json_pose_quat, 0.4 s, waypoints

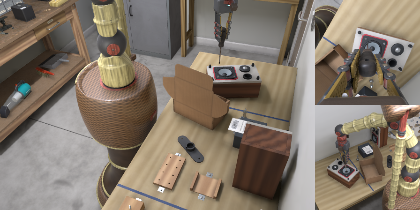R 440 307 301, -1 -1 -100, 77 63 -1, 29. Base. Camera 692 -876 935, -35 66 -66, 91 41 -7
{"arm": {"position": [0.440, 0.307, 0.301], "rotation": [0.001, -0.428, -0.904, 0.007], "gripper": 0.029}, "base": [0.000, 0.000, 0.000]}

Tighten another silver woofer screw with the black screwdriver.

{"arm": {"position": [0.427, 0.312, 0.292], "rotation": [0.003, -0.022, -1.000, 0.002], "gripper": 0.021}}
